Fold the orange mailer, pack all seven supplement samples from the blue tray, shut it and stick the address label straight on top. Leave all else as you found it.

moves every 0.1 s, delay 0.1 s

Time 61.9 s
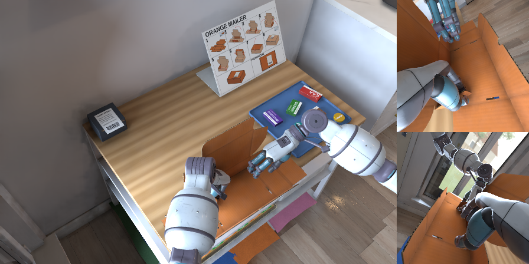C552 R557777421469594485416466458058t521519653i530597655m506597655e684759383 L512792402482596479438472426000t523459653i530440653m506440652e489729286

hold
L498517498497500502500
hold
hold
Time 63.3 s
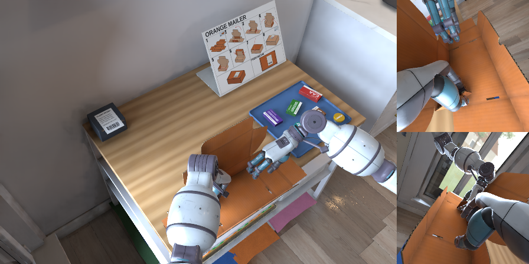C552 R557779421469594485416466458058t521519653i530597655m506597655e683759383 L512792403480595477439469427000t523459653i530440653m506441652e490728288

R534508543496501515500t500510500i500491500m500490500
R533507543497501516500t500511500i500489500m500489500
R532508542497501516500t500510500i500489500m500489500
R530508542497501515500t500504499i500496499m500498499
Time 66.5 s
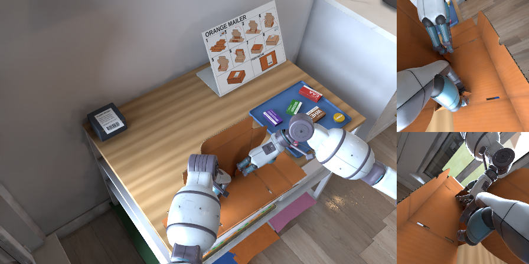C552 R547784427474596513414483452024t521536653i530580655m506579654e676759384 L512792403480595477439469427000t523459653i530440653m506441651e490728288

R496502504
R498503503499500501500m499504501
R509504502496500506500m499505501
R521506501493500512500
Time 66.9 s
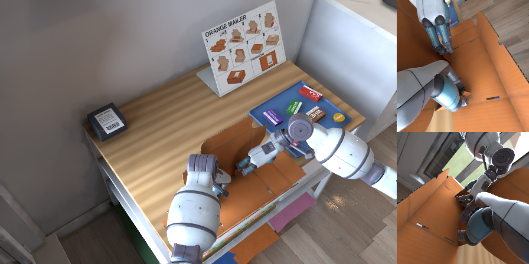C552 R546784428473595512414482452024t521536653i530580655m506579654e676759384 L512792403480595477439469427000t523459653i530440653m506441651e490728288

R526507502491500515500
R524507505490500516500
R520507508490501516500
R518509509491501515500m500499500
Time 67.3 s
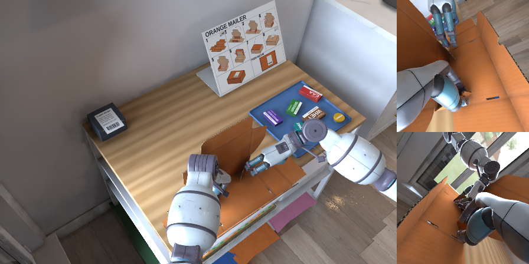C552 R556785428452588501421458456026t521536653i530580655m505584655e687765374 L512792403480595477439469427000t523459653i530440653m506441651e490728288

R514507509493500512500m500498500
R510506510495500508500
R506504509497500505500m501498500
R505504508498500504500
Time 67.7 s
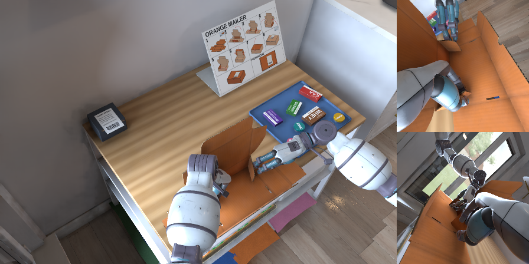C552 R560786430440580494428443460025t521536653i530580655m505582655e688767370 L512792403480595477439469427000t523459653i530440653m506441651e490728288

R505504508498500503500
R505504508497500503500
R505504509498500503500
R505503508498500503500
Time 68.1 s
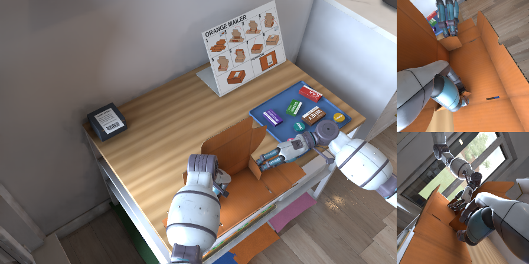C552 R563786432436576491432438462025t521536653i530580655m506581655e687768369 L512792403480595477439469427000t523459653i530440653m506441651e490728288

R503503505
R500503503
hold
hold
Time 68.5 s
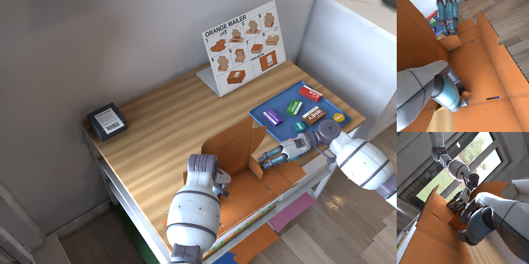C552 R564787434433574490433435463025t521536653i530580655m506581655e687768369 L512792403480595477439469427000t523459653i530440653m506441651e490728288

hold
hold
R498501502
R498500502
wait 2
